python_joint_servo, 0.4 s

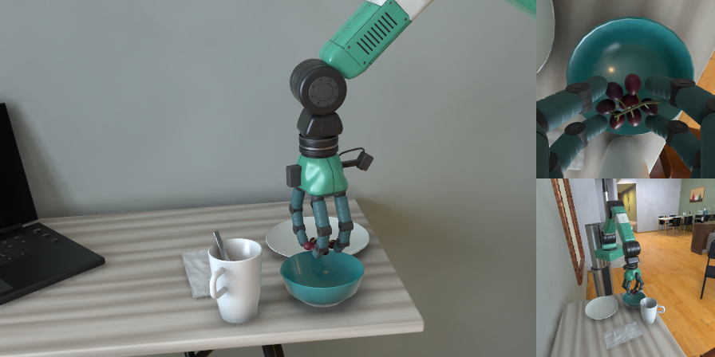R joints 34 51 83 0 46 -103, 528 -318 847, -1 0 -100, 36 93 0, 29, tips 19 -21 146, 18 24 146, -18 25 146, -18 -24 146. Torso joints 773. Camera 1299 377 1334, -65 -68 -34, -71 70 -4
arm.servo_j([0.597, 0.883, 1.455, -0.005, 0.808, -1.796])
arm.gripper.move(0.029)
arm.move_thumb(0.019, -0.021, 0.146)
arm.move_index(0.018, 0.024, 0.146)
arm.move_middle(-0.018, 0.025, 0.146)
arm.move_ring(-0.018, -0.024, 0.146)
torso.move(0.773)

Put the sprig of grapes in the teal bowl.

arm.servo_j([0.586, 0.883, 1.455, -0.001, 0.803, -1.799])
arm.gripper.move(0.014)
arm.move_thumb(0.018, -0.015, 0.144)
arm.move_index(0.018, 0.016, 0.144)
arm.move_middle(-0.018, 0.016, 0.144)
arm.move_ring(-0.018, -0.017, 0.144)
